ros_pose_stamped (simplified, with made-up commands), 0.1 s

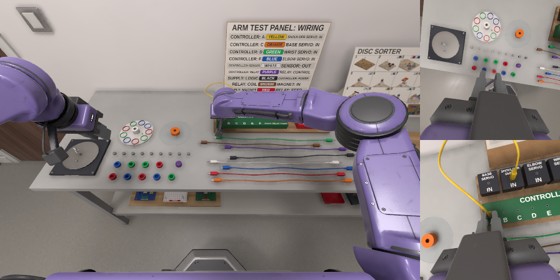R 667 -49 72, 57 0 -82, -1 -100 0, 11. L 421 291 246, 37 0 -93, 0 -100 0, 21. Head 0 52. Camera 124 0 594, 62 0 -78, 0 -100 0
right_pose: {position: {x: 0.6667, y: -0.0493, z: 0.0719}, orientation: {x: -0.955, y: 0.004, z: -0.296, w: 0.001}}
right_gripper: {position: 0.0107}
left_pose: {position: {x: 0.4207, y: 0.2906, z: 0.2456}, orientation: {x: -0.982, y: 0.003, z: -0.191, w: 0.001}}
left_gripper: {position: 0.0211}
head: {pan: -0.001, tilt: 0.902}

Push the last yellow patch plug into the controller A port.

right_pose: {position: {x: 0.6669, y: -0.0492, z: 0.0608}, orientation: {x: -0.956, y: 0.004, z: -0.292, w: 0.001}}
right_gripper: {position: 0.0000}
left_pose: {position: {x: 0.4216, y: 0.2905, z: 0.2452}, orientation: {x: -0.982, y: 0.003, z: -0.190, w: 0.001}}
